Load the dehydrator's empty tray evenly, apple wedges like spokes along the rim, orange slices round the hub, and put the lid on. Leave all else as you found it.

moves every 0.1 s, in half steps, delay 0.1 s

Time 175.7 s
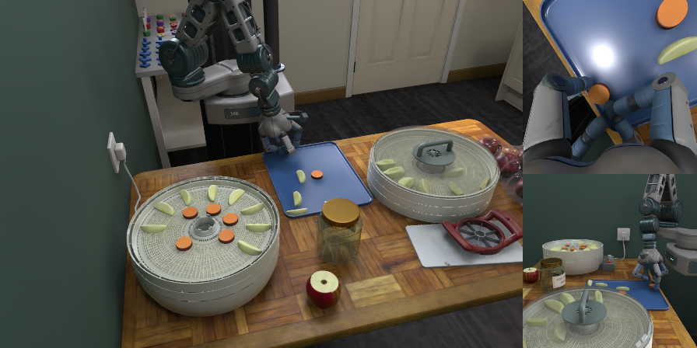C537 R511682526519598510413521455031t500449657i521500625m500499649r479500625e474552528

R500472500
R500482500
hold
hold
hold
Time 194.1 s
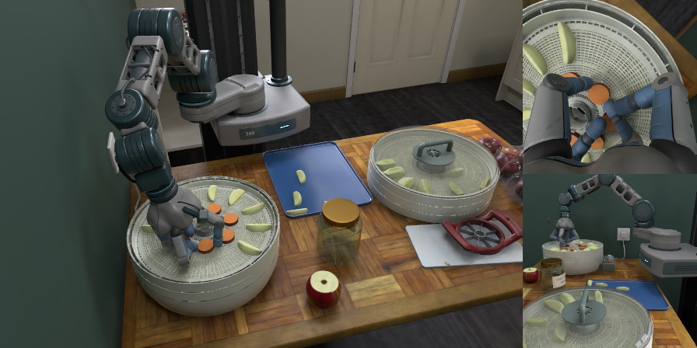C537 R460658399521598503403521487031t500449657i521500625m500499649r479500625e446563461

Rt500493501m500497498
Rm500496497
Rt500492500
Rt500494500
Rt500495499m500500499
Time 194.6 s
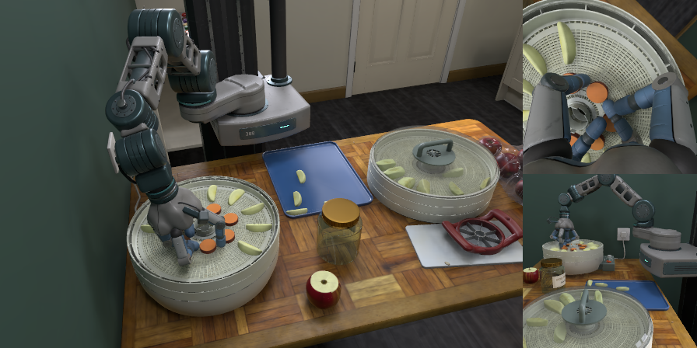C537 R460658399521598503403521487034t500442658i521500625m500496647r479500625e446563461

Rm500501500
Rt500499500m500501501
hold
hold
R501490502
R503478505
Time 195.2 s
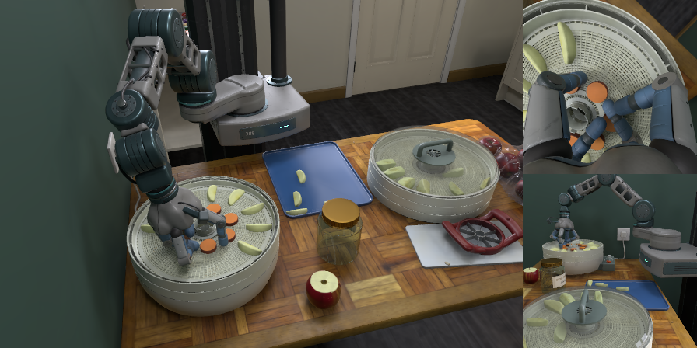C537 R460658399520598503403521487039t500438658i521500625m500496647r479500625e446563461

R511460517
R522446529499502498500
R541442552501504497500
R554450572502504496500
R566466586501502494500
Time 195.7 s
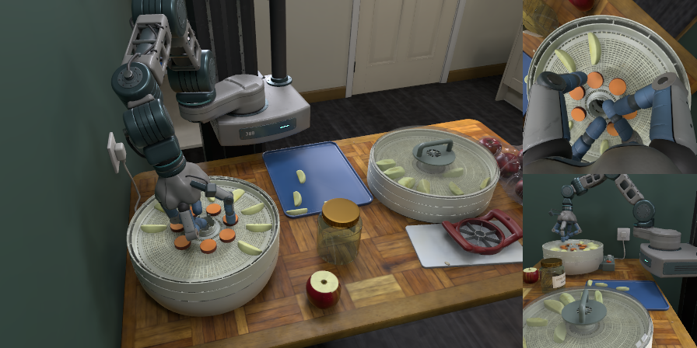C537 R466646407522598502403522488039t500438658i521500625m500496647r479500625e448556469

R571480590501504494500
R570492592501504494500
R570502592501504494500e508478565
R570512592503504493500
R568518592503504493500
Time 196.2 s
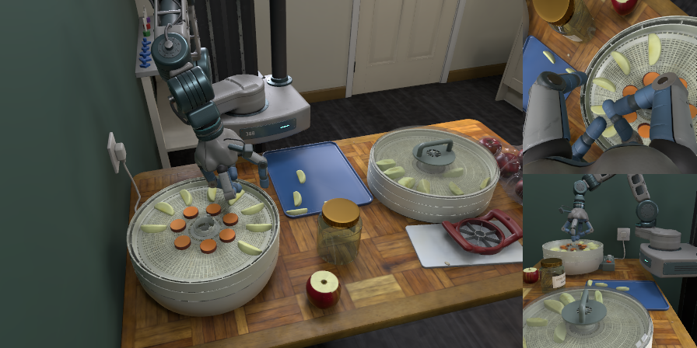C537 R485643431526597501404526492039t500438658i521500625m500496647r479500625e452545488

R570528588501502494500
R569534586501502494500
R566542586501504494500
R564550583501504494500
R557562577501502494500
